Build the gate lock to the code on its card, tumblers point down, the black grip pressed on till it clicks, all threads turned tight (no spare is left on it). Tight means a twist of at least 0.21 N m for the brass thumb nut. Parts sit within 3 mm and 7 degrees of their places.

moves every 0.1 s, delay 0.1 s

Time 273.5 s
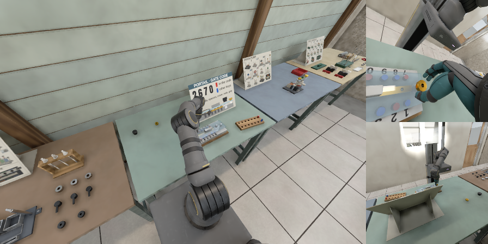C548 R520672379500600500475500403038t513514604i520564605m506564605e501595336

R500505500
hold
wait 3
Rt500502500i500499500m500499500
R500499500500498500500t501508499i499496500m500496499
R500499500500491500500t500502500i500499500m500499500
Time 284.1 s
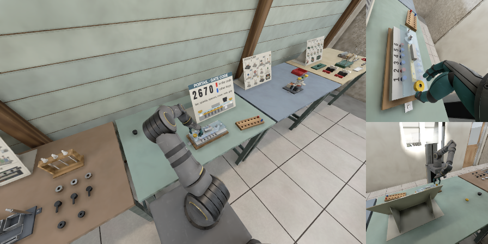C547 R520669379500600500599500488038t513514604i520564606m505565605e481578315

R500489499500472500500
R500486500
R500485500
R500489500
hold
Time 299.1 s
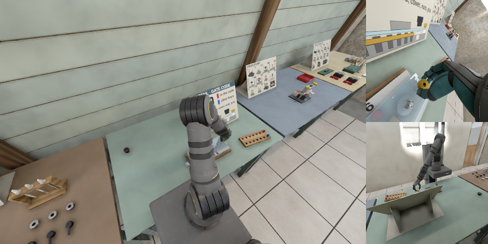C548 R566672370497600498592504538021t513521604i520554605m505555605e505568321

R499500500499577497500
R498500500498577498500
R498500500498577498500
R498500500498576499500
R498500501498576499500
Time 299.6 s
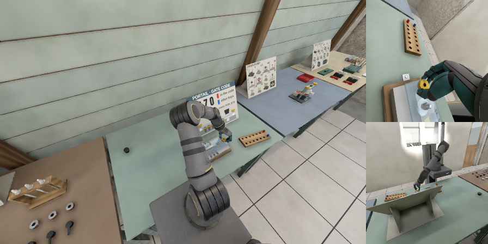C548 R565672370498600499580501440021t513522604i520554605m505555605e504584333

R499500501498576499500
R499500501498576500500
R499500500498576500500t501512497i499490497m500492497
R499500500499570500500
R499500500499558500500
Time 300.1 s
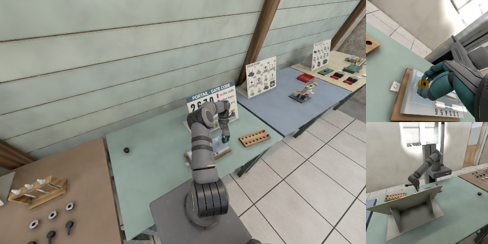C547 R565672370499600499490498401020t513523604i521555605m505556605e523598339

R499500501499547500500
R499500500499540500500e514509500
R500501499498537500500e495528504
R500500500500531500500e483543508
R499499501500520499500
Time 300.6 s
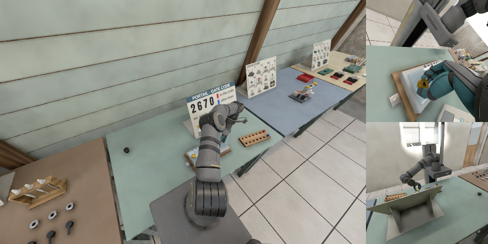C547 R565672369498600497433497426020t513521604i521554605m505554605e528605340

Rt502515496i498493498m501494498
hold
hold
hold
hold
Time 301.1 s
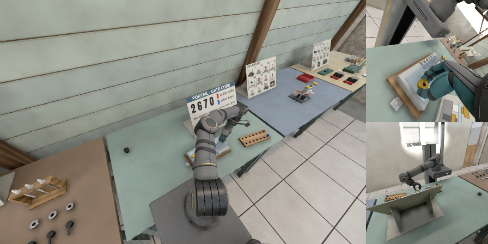C547 R565672370498600498424497435021t513521604i520554605m506555605e525610341

R501500500501499500500t500510498i499494499m500496499
R501500500501497500500t500502500i500499500m500499500
R502500500501491500500t500499500i500501500m500501500e501496500
R501500500500482500500t500498500i500501500m500501500e499495500
R501500500500469500500t500498500i500502500m500502500
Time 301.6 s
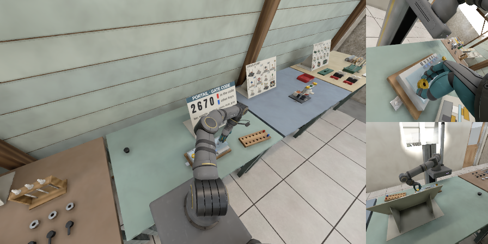C548 R565672370498600499429498430024t513520604i521556606m506556605e525609341

R501500500501456500500t500497500i500502500m500502500
R500499500501443501500t500495500i500507499m500507499
R500499500501433501500t500497500
R500499500501427501500i499505500m500505500
R499499500501424500500m500501500
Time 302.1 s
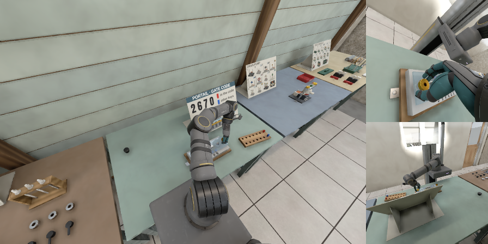C548 R566672370498600500494499400035t513516604i521563605m506563605e513608341

R500498500501423500500t499499500
R500498500500423500500
R500498500500423500500
R499499499500423500500
R499499499501423500500
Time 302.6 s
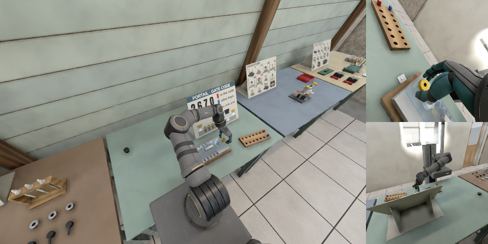C548 R566672370497600499582502443036t512515604i520564605m506563605e490600333

R499500499502423500500
R500501498502423500500
R500502497502425500500
R500500497502434500500
R499498499502444500500
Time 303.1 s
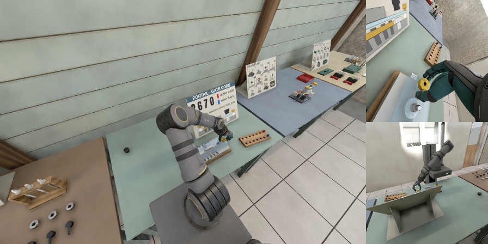C547 R566674369496600497592505539036t512515604i520564605m506563605e499573323

R499496502503452500500
R499495503503456500500
R500494504503458501500
R500494503503458501500
R500496502503458501500
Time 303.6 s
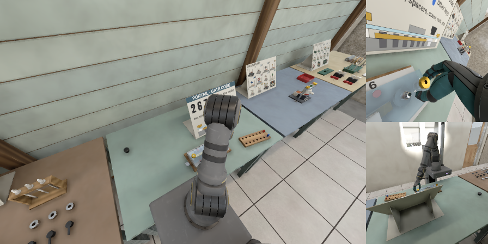C547 R565673369498600497553504585036t512515604i520565606m506563605e532559311

R499497502502458502500
R499498501502459502500
R500498502502459502500
R502497502502458501500e589554433
R504496502503450501500i501500500e585578433
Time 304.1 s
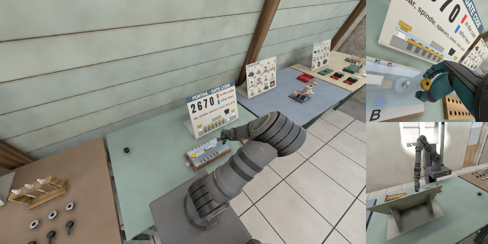C547 R564673369498600496499504600036t512515604i519563605m506563605e563567293

R505495503503440502500i501500500m499501501e571594446
R504495502503431503500
R502495501503425504500
R501497500503423503500
R499499500502423503500m500499500
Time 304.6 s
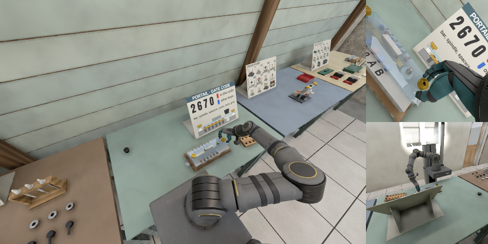C547 R566672370500600498422501563036t512515604i520563605m505564606e583600283

R499500500501423503500
R498500500500423502500e481524567
R498500500500423502500
R498499501500423501500
R498499501500423501500
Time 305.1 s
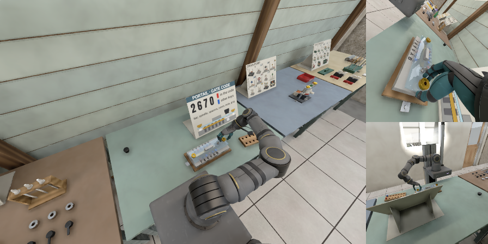C548 R566672370498600499406498466036t512515604i520563605m505563606e577609307

R498498501500424501500
R498498501500433500500
R499498500500445500500
R500498500500463499500
R500499500
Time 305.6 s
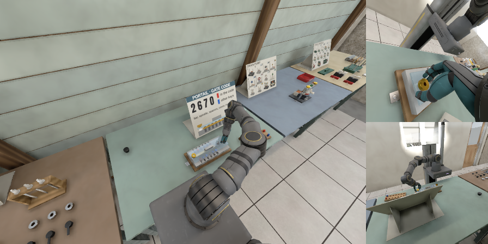C548 R565671369498600499464498407036t512515604i520563605m505563606e567608320

hold
hold
hold
R499500500500500500500
Rt500505500i500495500m500494500
R499499500500501500500
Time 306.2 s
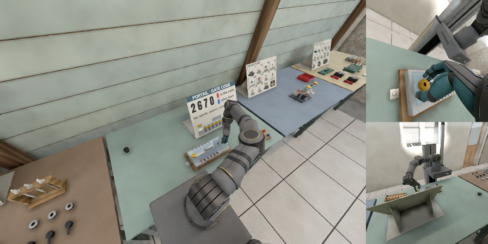C548 R565671370498600498471498404034t512516604i520563605m505562606e567607321

Ri500495500m500494499
R499499501500502500500t500504500i500495500m500494499
R499500501500506500500t500504500i500495500m500494500
R500500501500513500500i500495500m501500500
R500500500500523500500t500501500i500499500m500499500
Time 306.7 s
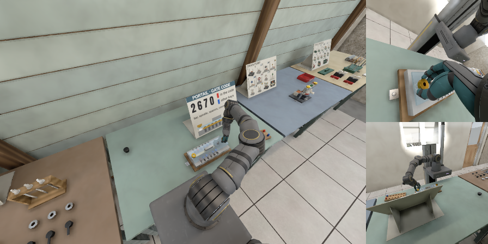C547 R565671370498600499466498406023t512521605i521556606m505556606e567607320

R500500500499536499500t501507499i499496499m500496498
R500500500499549499500t502511497i499495498m500493497
R500500500499561499500m500493497
R500500500499569499500t502512497i499494498
R500499500499574500500t502513496i498493498m499493497e532492446
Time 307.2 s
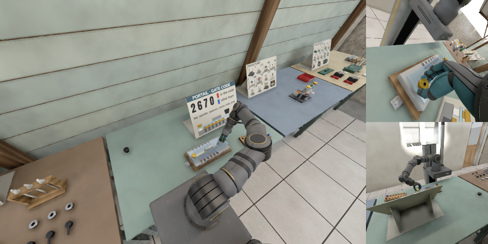C548 R565671370499600499417499445021t512522604i521555605m506556605e573607312

R500499500499576500500t502514496m499492497
R500499501499577500500
R500499501499577500500i499492498e518477434
R500499501499577500500
R500499500500577500500
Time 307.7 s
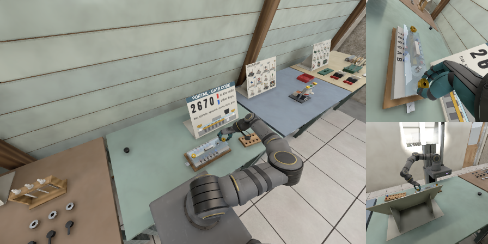C547 R565672370499600498409500542020t514522604i520556605m505555605e582601289

R499499500500577499500
R499500500499575499500
R498501499499570499500
R498501499499565500500
R499500499500560499500
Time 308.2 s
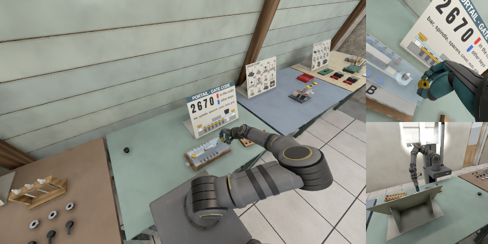C547 R565673370498600497484503599020t512522604i520554605m504555605e569573288

R501499499500556499500e410449559
R502497500500553498500e413467553
R502497500500549497500e424482542
R502497500499544497500
R501498499499540497500e438498529
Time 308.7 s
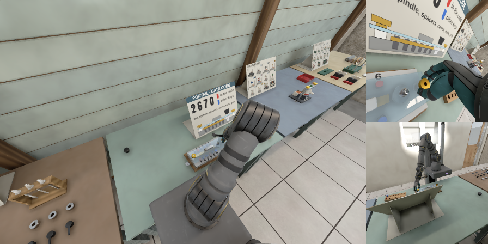C548 R565673370497600499552503585020t513522604i521555605m504556605e539559307

R501498499499537498500t501513497i498493498
R501498500499534498500t500509498i498495498m501495498e440508524
R501497501500532499500
R501497501500529499500t499511497i499493498m500494498e479506510
R500498500500528499500t499510498i499495499m500495499
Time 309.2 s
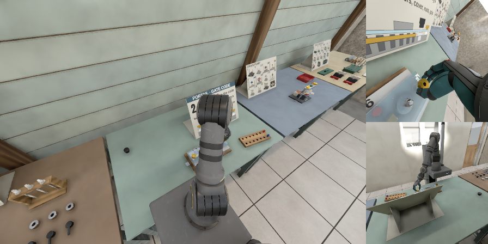C548 R566672370498600499584502554021t513521604i520555605m505555605e520561316

R500499499499527500500t500512497
R500499499499530500500t501515496i499495499m500495498
R501499500499542500500t501513497i499496499
R500499500499557499500t501515496i499495499
R500499499499568499500t500513497
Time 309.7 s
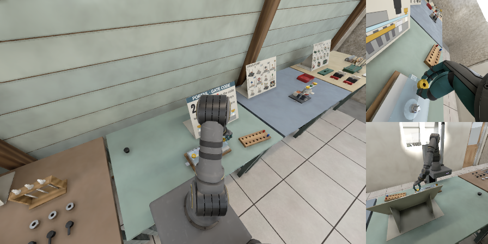C547 R566672370499600499600501509021t512520605i520554605m505554605e522564320

R499500499498574499500t501515496e516532528
R499500499498576500500t502517495i499495498m500495498e531536527
R499500500498577500500e545540522
R499500500499577500500m500494498e555543516
R499500500499577499500t502515496e560545509
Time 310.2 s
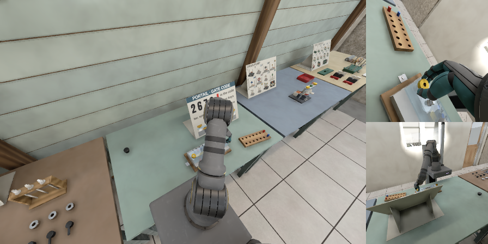C548 R565673370498600499561500421021t512522604i520555605m505555605e533578329

R500499500499577499500e560545501
R500499500498577499500e559545494
R500499500498577499500e557540484
R500499500498575499500e554533476
R500499500499566500500e548523472
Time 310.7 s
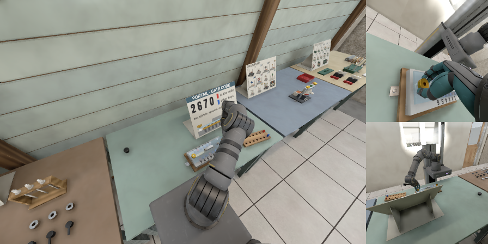C548 R565673370499600499464498407021t513522604i520556605m506556605e555594327

R500499500499554500500t500509498i499494499m499495498e539516473
R500499500499535500500
R500499500i499495499
R500499500500507500500m500495498
hold
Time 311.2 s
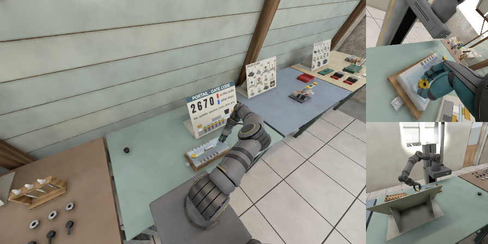C548 R565673370498600498424497435021t512522604i520555605m505556605e565598320

hold
hold
R500499500500499500500t501505499i500497499m500497499
R500499500500497500500t501500500i500499500m500499500e502504499
R500499500500491500500t500499500i500501500m500501500e501506500
R500499500500482500500t500498500i500502500m500502500
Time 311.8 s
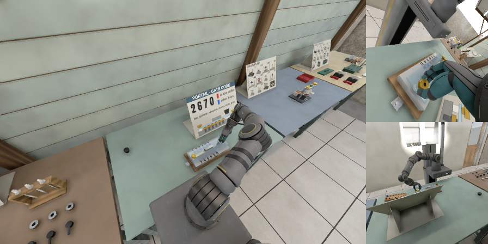C548 R565672370498600499426497433023t513520605i520556606m505556605e566598320

R500499500501469500500t500498500i500503500m500503500
R499500501501457500500t500497500i500503500m500503500
R499500501501444501500t500495500i500506500m500506500
R499500501501434501500t500496500m500504500
R499499500501427501500
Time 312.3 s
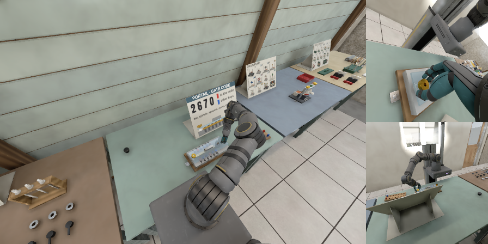C548 R565673370498600499474499403034t512516604i520562605m505563606e561598324

R500499500501424500500
R500499500501424500500
R500499500501424500500
R499499500501424501500
R499499500501423501500
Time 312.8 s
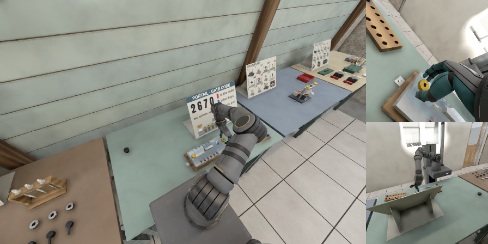C548 R566672370498600499569501428036t512515604i520563605m505563606e558586321

R498499500501423501500
R499499500501424501500e504464463
R498499499501424501500
R499500499501424501500
R498500499501424501500e507475455
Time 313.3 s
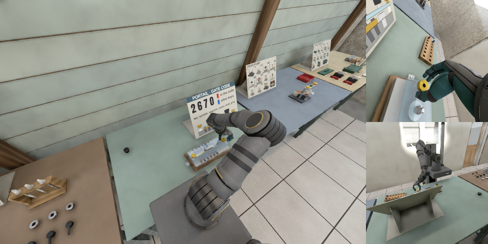C547 R566672370498600499598502522036t512515604i520563605m505563606e559571307

R498500499501424501500
R498500499501424502500
R499500499501424502500
R500500499501424502500
R501499500502424502500
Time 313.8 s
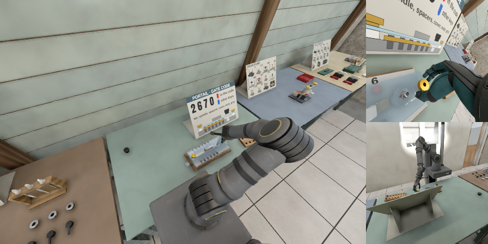C547 R565672370499600498531503595036t512515604i520563605m505563606e561566294

R501499501502424502500
R502499500502424502500
R502500499501424502500
R502500499501424502500e515533529
R502500499501424501500
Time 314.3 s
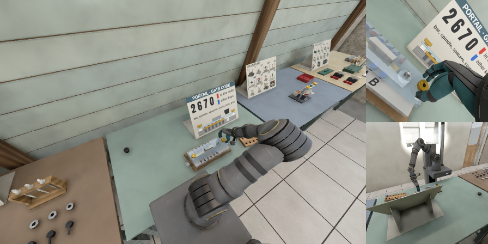C547 R565672370498600499435500576036t512515604i520563605m505563606e564572299

R502500500501424501500
R502500501501424501500
R502501502500424501500
R501501502500424501500
R500501502501424501500
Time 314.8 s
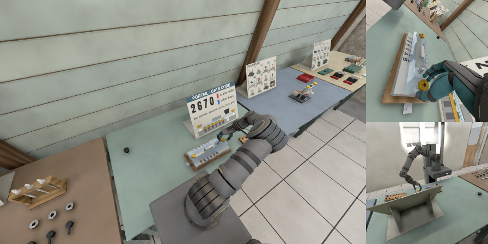C548 R565672369498600499402498483036t512515604i520563605m505563606e565587314

R500500502501424501500
R500500502501426501500
R499500503501435500500
R499500503500447500500
R499500503500466500500e489500507
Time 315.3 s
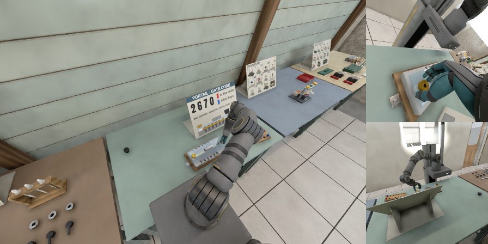C548 R566672369498600499456498410036t512515604i520563605m505563606e557594326

R499500502500482500500
hold
hold
hold
hold
Rt500506500i500495500m501495500
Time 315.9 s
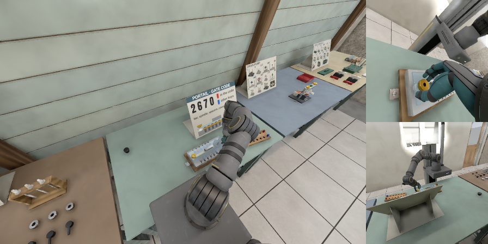C548 R565672370498600498471498404036t512515604i520563605m505563606e556594327

R500500501500501500500
R500500501500502500500i500495500m500495500
R500500501500504500500t500505500i500494500m500494500
R499500500500509500500t500504500i500495500m500494500
R499500500500518499500t500502500i500494500m500499500
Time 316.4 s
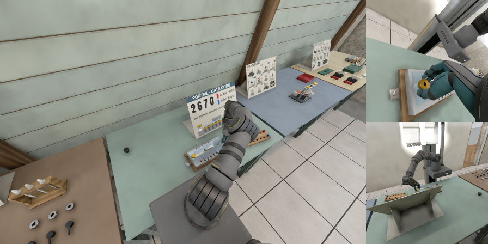C548 R566672370498600498467498406023t512521605i521556606m506557606e556595327

R499500500500531499500t501503499i499498499m500497498
R500500500499544499500t502510497i499496498m499495497
R500500501499557499500t502513496i499496498m499493497
R500500501499566499500t502512497i499495499m500494498
R500499500499572499500t502512497i499494499
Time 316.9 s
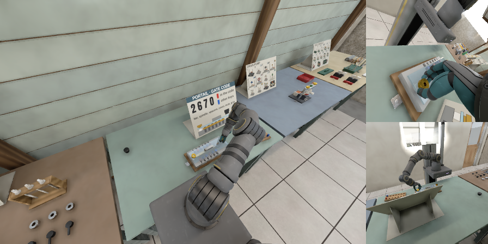C548 R565673370499600499421498439021t513523604i521556605m505556605e562594322

R500499500499575500500t501513496i498493498m500493497
R500499500499577500500t501515496i498492498m500492497
R500499501499577500500
R500499501499577499500
R500499501499577499500
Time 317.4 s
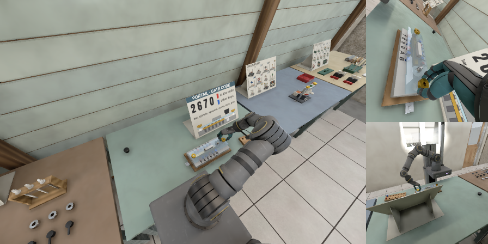C547 R565673370498600499406499535021t513522604i520556605m506556605e567580307

R500499501499577499500
R500499501499577499500
R500500501499576499500
R500500500498576499500m499495498
R501500500498576499500
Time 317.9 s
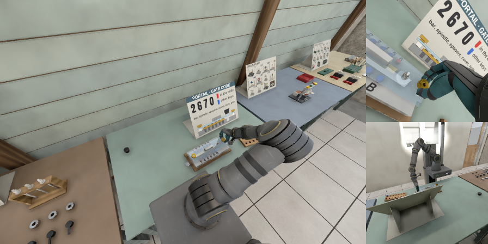C547 R565673370498600499482501598021t513521605i520554605m506554605e562567295

R501500500498576498500
R501500500498576498500t501518495
R501499500498576498500
R501499500498576498500
R500499500498576498500e491516542
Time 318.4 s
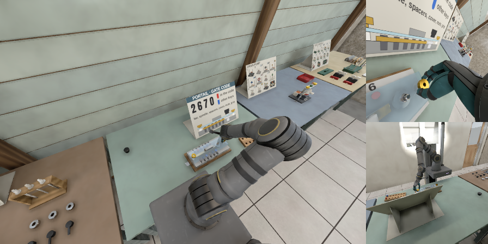C547 R566673370497600499575503566021t513521605i520555605m505555605e559567300

R500499500498576497500
R500500500498576498500
R500500500498576498500e496535542
R500500500498576498500
R500500500497576499500
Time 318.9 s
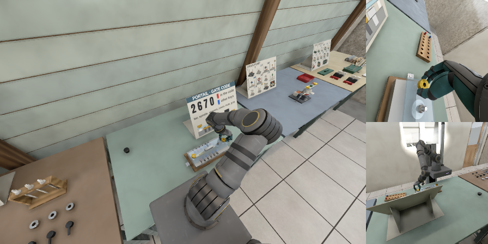C548 R566673370498600500596502470021t512521605i520555605m505555605e557577315

R500500500497576499500
R500500500498576499500
R500500500498576499500
R499500500498576499500
R500500500498576499500
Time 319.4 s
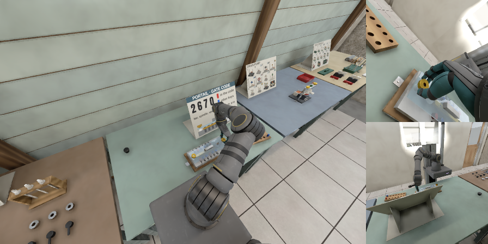C548 R566673369498600499524500403021t512522604i520555605m505555605e557592325

R499500500498576499500
R500500500498574499500e523522488
R500500500498566499500e527517481
R500499501499553499500t501515496i499494498m500495499e528513477
R500499501499535500500t501516495i499493498m500494499
